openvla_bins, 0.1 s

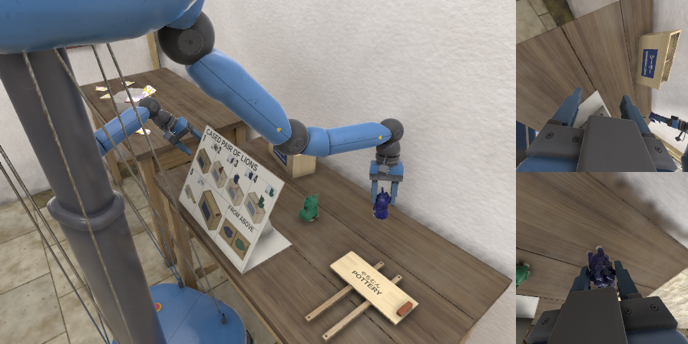R 400 86 1081, 5 93 37, 96 6 -26, 46. L -238 -100 1303, 62 55 56, 78 -49 -39, 72. Base. Camera 803, -2 -82 -57

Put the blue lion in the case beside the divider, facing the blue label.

124 121 132 128 139 136 97 128 128 128 128 128 128 195 128 128 128
